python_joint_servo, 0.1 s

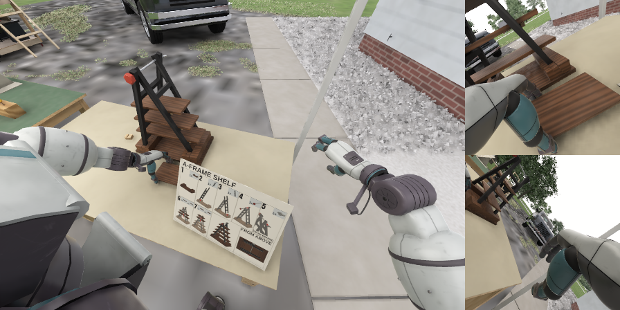R joints 42 36 -34 120 43 -43 -19, 675 -23 989, 56 25 -79, 35 80 49, 64, tips 21 16 153, 34 100 154, 9 100 154. L joints 105 102 -137 109 6 -14 91, 381 623 744, 3 -12 -99, -97 -25 0, 108, tips 22 5 153, 29 -125 154, 6 -122 154. Torso joints 509. Base. Head 34 50. Camera 160 43 1475, 53 35 -77, 55 -83 0
right.servo_j([0.738, 0.625, -0.595, 2.096, 0.756, -0.752, -0.335])
right.gripper.move(0.064)
right.move_thumb(0.021, 0.016, 0.153)
right.move_index(0.034, 0.100, 0.154)
right.move_middle(0.009, 0.100, 0.154)
left.servo_j([1.837, 1.781, -2.397, 1.897, 0.110, -0.248, 1.587])
left.gripper.move(0.108)
left.move_thumb(0.022, 0.005, 0.153)
left.move_index(0.029, -0.125, 0.154)
left.move_middle(0.006, -0.122, 0.154)
torso.move(0.509)
base.move(0.000, 0.000, 0.000)
head.move(0.585, 0.874)

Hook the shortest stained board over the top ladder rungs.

right.move_thumb(0.021, 0.015, 0.153)
right.move_middle(0.009, 0.099, 0.154)
left.servo_j([1.836, 1.781, -2.396, 1.898, 0.111, -0.248, 1.586])
left.gripper.move(0.089)
left.move_thumb(0.022, -0.011, 0.155)
left.move_index(0.029, -0.116, 0.156)
left.move_middle(0.006, -0.119, 0.155)
